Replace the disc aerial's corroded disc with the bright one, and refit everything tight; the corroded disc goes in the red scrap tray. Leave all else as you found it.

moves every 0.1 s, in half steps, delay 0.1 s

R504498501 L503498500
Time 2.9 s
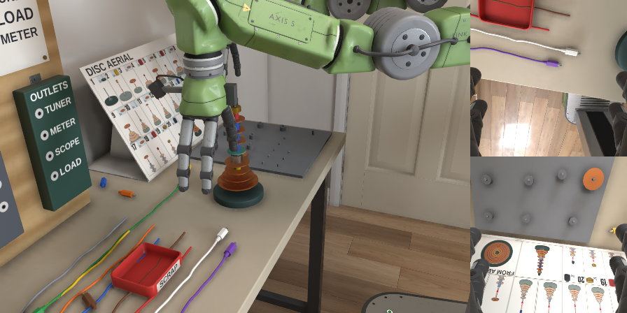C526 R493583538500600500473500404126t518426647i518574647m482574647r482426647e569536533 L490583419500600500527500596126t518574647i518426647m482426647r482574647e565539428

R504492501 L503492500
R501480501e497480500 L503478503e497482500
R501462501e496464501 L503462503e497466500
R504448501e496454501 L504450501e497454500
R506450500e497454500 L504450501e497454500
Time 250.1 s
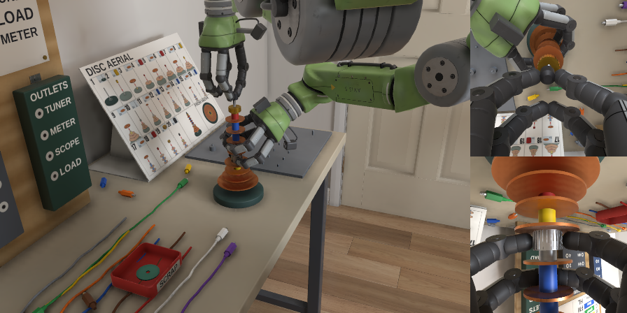C526 R496604468419552471534500406023t518480631i518519631m482510627r482489628e588551424 L496571472500600500449500414010t519512647i518485647m482494646r482506646e516511397

Rm500499500 L501510496t500496498i500506498m500504498r500496498
Lt500499499i500502499m500501499r500499499
L500500497t500501500i500499500m500499500r500501500
Lt500501500i500499500m500499500r500501500
Lt500502500i500498500m500498500r500502500
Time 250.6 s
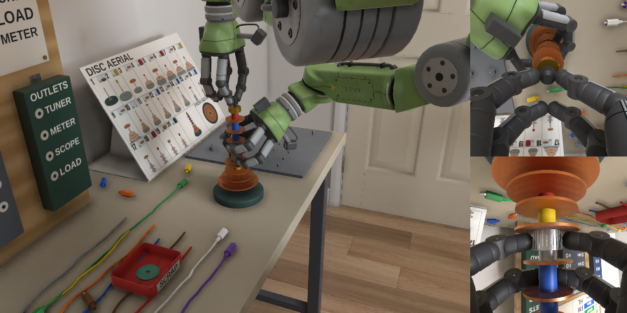C526 R496604468419552471534500406023t518480631i518519631m482510628r482489628e588551424 L496572472500600500449500414013t519513647i518484647m482492646r482507646e516512397

Lt500502500i500498500m500498500r500502500
Lt500505500i500494500m500493500r500507500
Rt501500500 Lt500507500i500493500m500488501r500512501
Li500495500
Ri500500501 Li500499500r500508501
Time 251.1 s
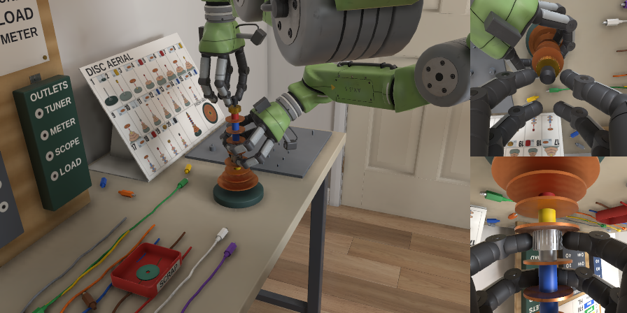C526 R496604468419552471534500406023t518480631i518519631m482510628r482489628e588551424 L496572472500600500449500414025t519519647i518478647m482484646r482516646e516512397

Rm500500499 Li500501500r500504500
Li500502500m500498500
Lm500499500
L503490497
L503480497
L501474499
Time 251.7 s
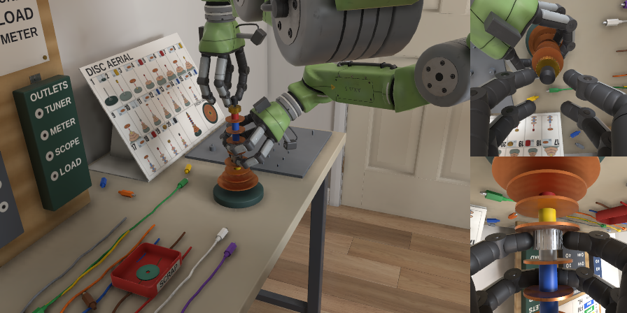C526 R496604468419552471534500406023t519480631i518519631m482510628r482489628e588551424 L496572472500600500449500414026t519521647i518479647m482479647r482521647e516511397

Rm500499499 L501476499500498500500
Rt499500500
L501494496
Ri500501500
hold
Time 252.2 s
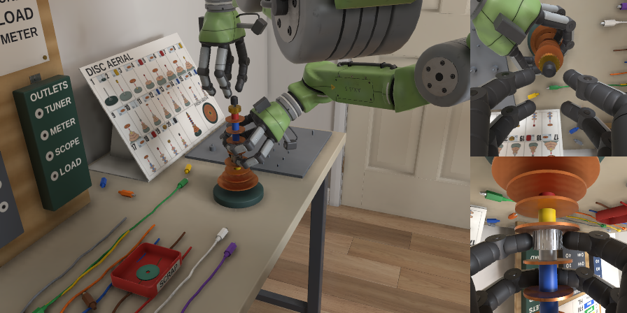C526 R496604468419552471534500406024t518480631i518519631m482510628r482489628e588551424 L496568472500600500450500413026t519521647i518479647m482479647r482521647e516509397

Lt500497500i500503500m500503500r500497500
Lt500495500i500505500m500505500r500495500
Lt500495500i500505500m500505500r500495500
Lt500495500i500505500m500505500r500495500
Lt500495500i500505500m500505500r500495500
Lt500495500i500505500m500505500r500495500
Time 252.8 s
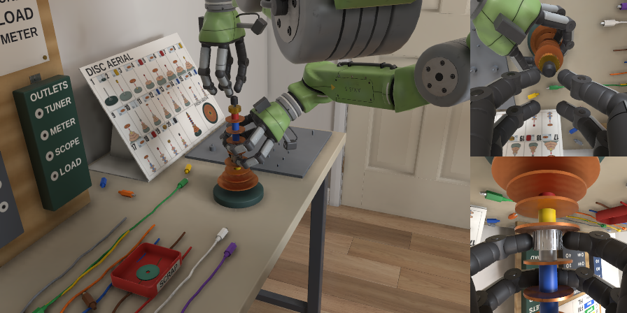C526 R496604468419552471534500406024t518480631i518519631m482510627r482489628e588551424 L496568472500600500450500413014t519515647i518485647m482485647r482516647e516509397

Rr500501500 Lt500495500i500505500m500506500r500495500
Rr500501500 Lt500495500i500505500m500506500r500495500
Rr500501500 Lt500495500i500506500m500506500r500495500
Rr500500499 Lt500495500i500506500m500506500r500495500
Lt500498500i500503500m500502500
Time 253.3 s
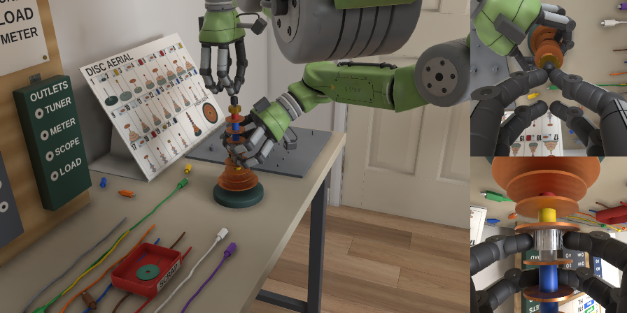C526 R496604468419552471534500406024t518480631i518520631m482510628r482489628e588551424 L496568472500600500450500413000t519507647i518492647m482493647r482508647e516509397

L501506496t500494497i500510496m500510496r500490496
L501514496t500491496i500513494m500513494r500488494
Ri500500501m500499500 L501518496i500513494m500513494r500488494
Ri500500501 L501522496t500494498i500509496m500509496r500491496
Ri500500501r500501500 L500528494
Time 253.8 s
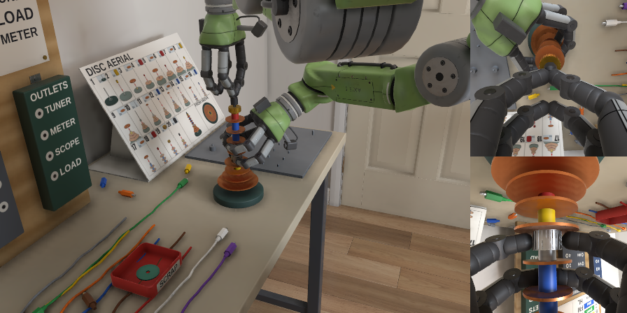C526 R496604468419552471534500406024t518480631i518519631m482510628r482488628e588551424 L496569473500600500450500414000t519506646i518494647m482495647r482506646e516510397

Rt501501500i500501500 L500534494
L499534496i500510496
hold
Rt500502499i500499500m500501499
L501534496
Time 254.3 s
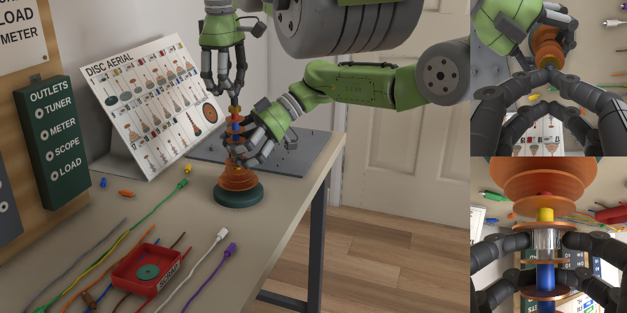C526 R496604468419552471534500406025t518479632i518520631m482509628r482488629e588550425 L496569473501600500450501414000t519505646i518493647m482495647r482506646e515509398

Ri500498500r500503498
Rt500502499
Rt500503499
L500532494
L500522494
L500512494
L501500496
L501490496i500510496
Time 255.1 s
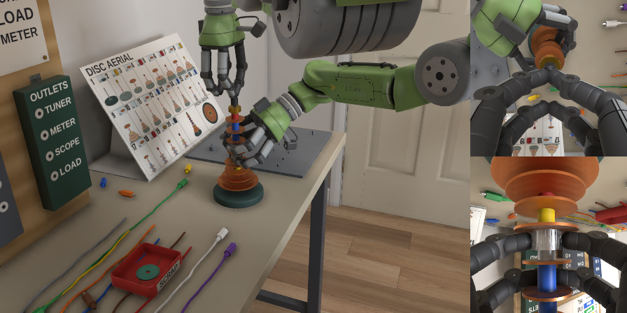C526 R496604468419552471534500406022t518480631i518518631m482511628r482489628e588550425 L496569473501600500450500414000t519505646i518493647m482495647r482506646e515509398

Rm500498499 L501490496t500500499i500504498m500503498r500497498
L501492496t500509499i500493499m500492499r500507499
Lt500515500i500486500m500485500r500514500
Rt499501499i500498500 Li500486500m500485500
Lr500510501
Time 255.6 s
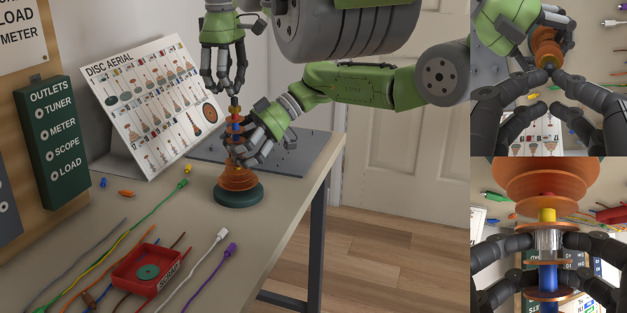C526 R496604468419552471534500406022t518481631i518519631m482511628r482490628e588551424 L496568473500600500450500413014t519516646i518486646m482486646r482514646e516509397

Rm500498499r500500499 Lt500503500
Rt500501499
Ri500498499 L501500496
Rm500498499 L500510497
Rt500501499 L500520497
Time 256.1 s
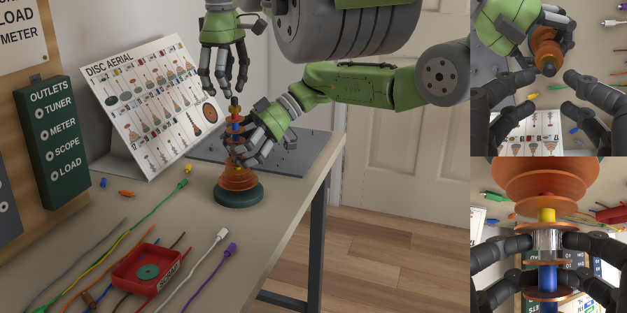C526 R496604468419552471534500406022t517480631i518518631m482510628r482489628e588551424 L496569473500600500450500413026t519521647i518479646m482479646r482521647e516509397

L500524497
Ri500498500 L501520496
L501510496
Rt501501500
hold
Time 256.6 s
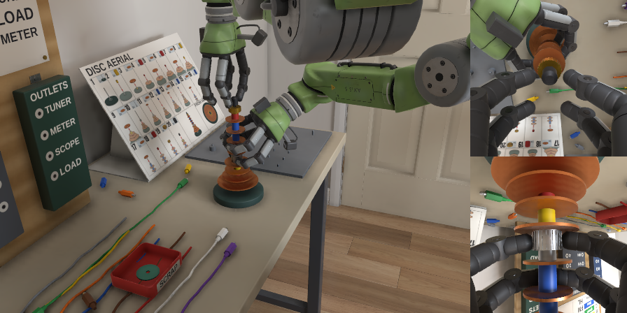C526 R496604468419552471534500406022t518480631i518518631m482510627r482489628e588551424 L496573473500600500450500413026t519521647i518479646m482478646r482521647e516511397

hold
Lt500495500i500504500m500505500r500495500
hold
Lt500495500i500504500r500495500
Rm500498500r500501500 Lt500495500i500504500m500505500r500495500
Rr500501500 Lt500495500i500504500m500505500r500495500
Rr500501500 Lt500495500i500504500m500505500r500495500
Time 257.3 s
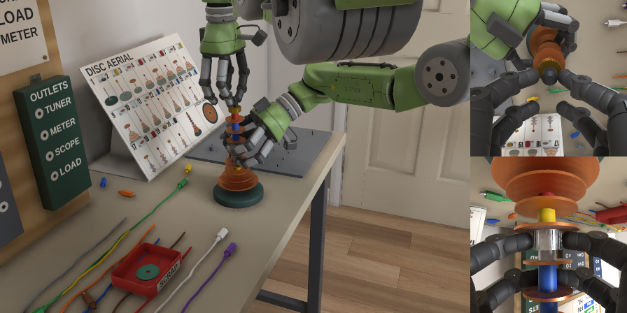C526 R496604468419552471534500406022t518480631i518518631m482510628r482489628e588551424 L496573473500600500450500413015t519515647i518484646m482484647r482515647e516511397

Ri500497500m500499499r500500499 Lt500501500i500504500m500505500r500495500
Li500499500m500505500r500495500
Lm500505500r500494500
Rt500501500 Li500499500m500505500r500494500
Ri500498499m500500499 Lm500505500
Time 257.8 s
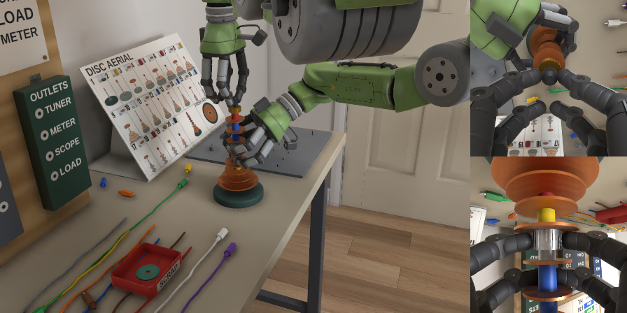C526 R496604468419552471534500406022t518480631i518518631m482509628r482489628e588551424 L496573473500600500450500413015t519516647i518485647m482492647r482508647e516511397

Rr500501500 Lt500495498i500506498m500504498r500495497
Lt500491497i500512496m500510495r500490495
Lt500489496i500515494m500513493r500487493
hold
Li500513495
Ri500497499
Rr500500499 L500496497
L500494497
Rt499500500
Rm500500499
hold
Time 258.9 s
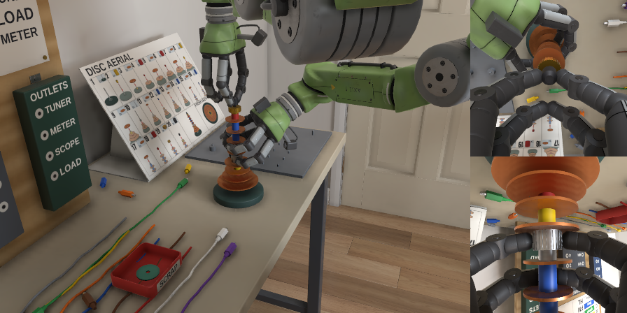C526 R496604468419552471534500406022t518480631i518518631m482510628r482489628e588551424 L496573473500600500450500413010t519513646i518487646m482494646r482505646e516511397

hold
Rt500496499i500502499m500507500r500493500 Lt500495498i500507497m500506497r500494497
Rt500491499i500508499m500517501r500484501 Lt500499500i500501500m500501500r500499500
Rt501492500i500509499m500520502r500481502 Lt500501500i500499500m500499500r500501500
Rt501497500m500514502r500487502 Lt500502500i500498500m500498500r500502500
Rm500504502r500496502 L501498496t500502499i500498499m500498499r500502499
Ri500501501m500499501r500501501 Lt500502500i500497500m500497500r500503500
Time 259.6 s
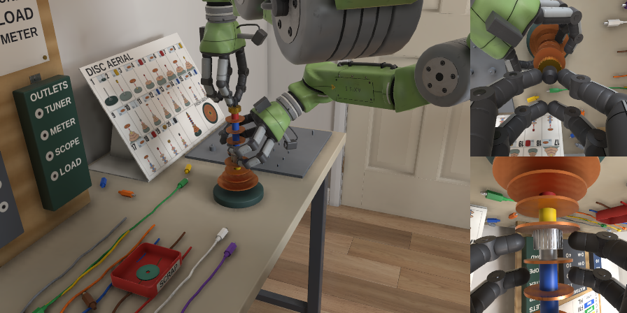C526 R496604468419552471534500406038t518472631i518526630m482528629r482472630e588551424 L496572473500600500450500413014t519516647i518486647m482492646r482507647e516511397

Rt500501500 Lt500508500i500492500m500488500r500513500
Lt500513500i500487500m500482500r500519500
Rr500501500 Lt500510500i500489500m500484500r500517500
hold
hold
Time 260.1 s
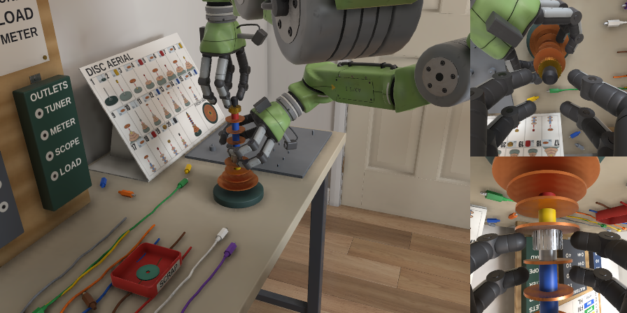C526 R496604468419552471534500406037t518473631i518527631m482527630r482473631e588551424 L496573473500600500450500413038t519528647i518473646m482475646r482525646e516511397

hold
hold
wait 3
L500488497
L500468497
L500450494
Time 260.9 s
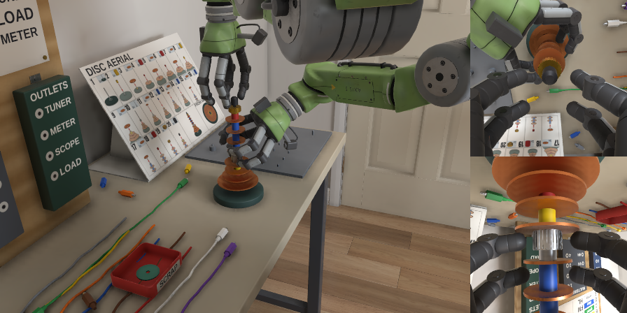C526 R496604468419552471534500406037t518473631i518527631m482527630r482473631e588551424 L496571473500600500450500413040t519528647i518472646m482473646r482528646e516510397

L503442491
R508498500 L505438480t500505499i500494500m500494500r500506500
R526498505 L509438462t500506499m500493500r500507500e505490477
R540496511e517510500 L513440446t500505500e506504465
R548496513 L514440436e509502459
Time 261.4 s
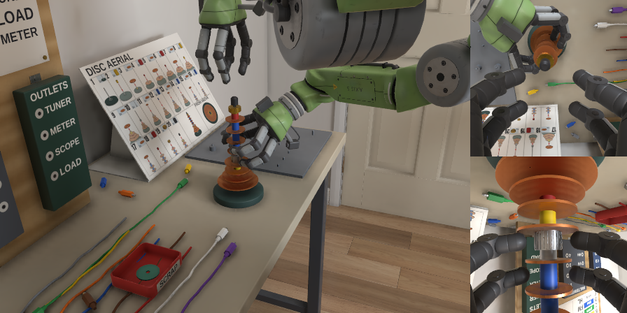C526 R499604469419552471534500406037t518473631i518527631m482527630r482473631e590551424 L497556468500600501450500413050t519533646i518467646m482468646r482532646e517506392

R550492515e518506501 L516446437e509488459
R554488516 L512454447
R558482517 L508474463
R560464522 L503486483
R554460519
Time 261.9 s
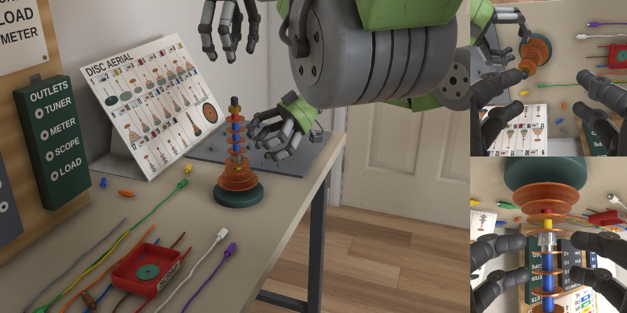C526 R514601474419552472533500406037t518473631i518527631m482527630r482473631e596552423 L501545456500600501450500414052t519534647i518466646m482466646r482534646e519504383

R544462515 L500500497
R528472508
R513484501
hold
hold
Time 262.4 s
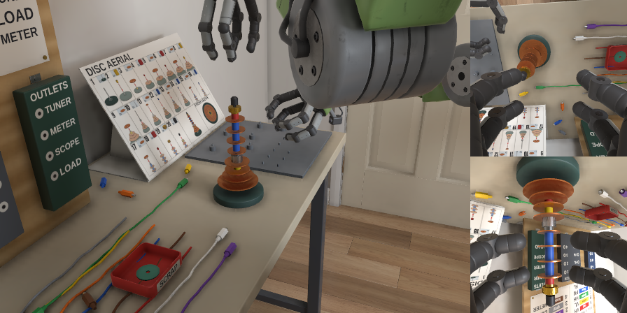C526 R522594477419552471533500406037t518473631i518527631m482527630r482473631e598551423 L501545456500600500450500413052t519534647i518466646m482466646r482534646e519504383

hold
hold
hold
hold
hold
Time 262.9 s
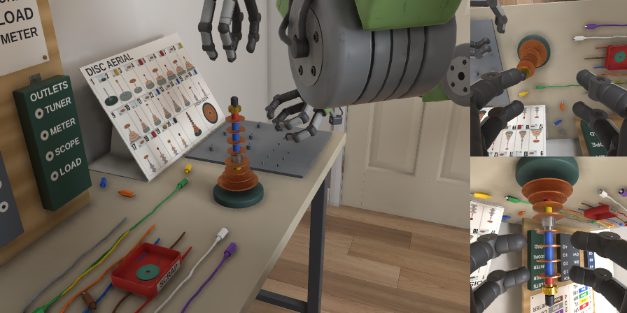C526 R522594477419552471534500406037t518473631i518527631m482527630r482473631e598551423 L500545456500600500450500413052t519534647i518466646m482466646r482534646e519504383

hold
hold
hold
hold
hold
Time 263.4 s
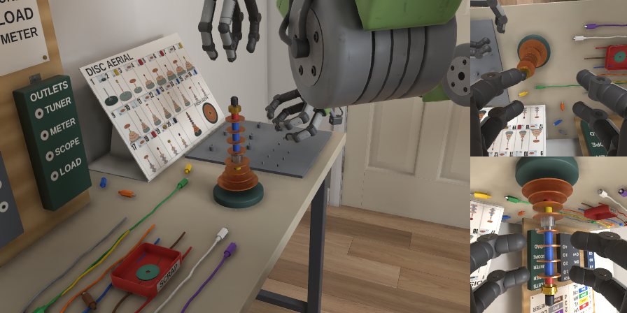C526 R522594477419552471534500406037t518473631i518527631m482527630r482473631e598551423 L501545456500600500450500413052t519534647i518466646m482466646r482534646e519503383

done
